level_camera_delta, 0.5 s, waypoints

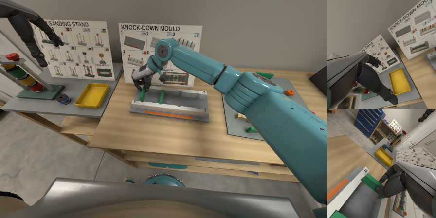R -97 383 379, -3 100 1, -99 -3 16, 0, tips 15 36 124, 16 58 126, 7 45 63. L -337 170 328, 0 100 0, 18 0 -98, 96, tips 15 12 123, 21 -106 124, 4 -106 125. Base. Camera 1292, 0 82 57, 100 0 0

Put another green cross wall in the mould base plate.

R500506500500500500499t501513496i502488496m500500500 L500499500500500500500 B500501500
